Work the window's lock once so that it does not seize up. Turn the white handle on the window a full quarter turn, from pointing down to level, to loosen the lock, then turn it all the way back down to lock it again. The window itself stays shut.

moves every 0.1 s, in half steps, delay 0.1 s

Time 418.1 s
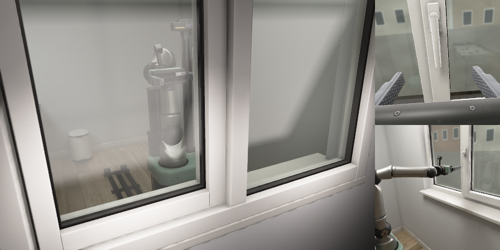C518 R493532460544499410410500456110e472530602

hold
hold
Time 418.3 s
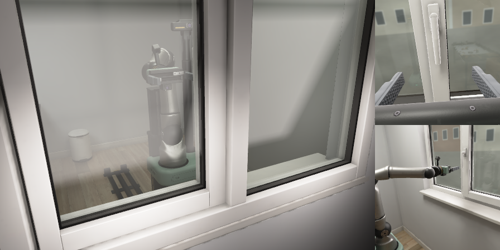C518 R492532462544500410410500456110e470530606

hold
hold
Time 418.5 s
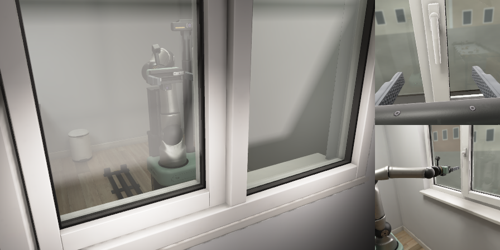C518 R492532462544500410410500456110e470530606

hold
hold
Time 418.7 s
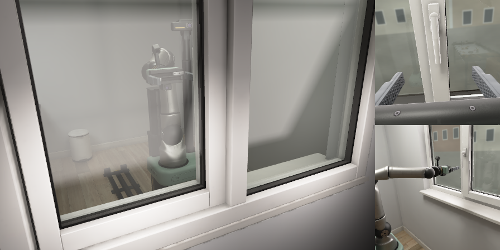C518 R492532463544500410410500456110e470530606

hold
hold
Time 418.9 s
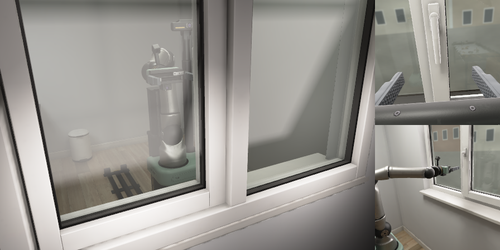C518 R492532462544500410410500456110e470530606

hold
hold
